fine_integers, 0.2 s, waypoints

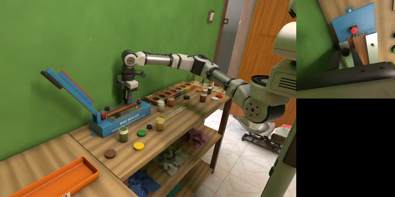R 806 185 86, 13 -1 -99, -99 7 -13, 34. Base. Camera 149 743 495, 61 -67 -42, -73 -68 4
80614,18480,8583,-20765,22366,-1487,3417,0,0,0

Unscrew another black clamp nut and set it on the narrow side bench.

80607,18483,8582,-14328,26668,-1171,3417,-5,-4,-1
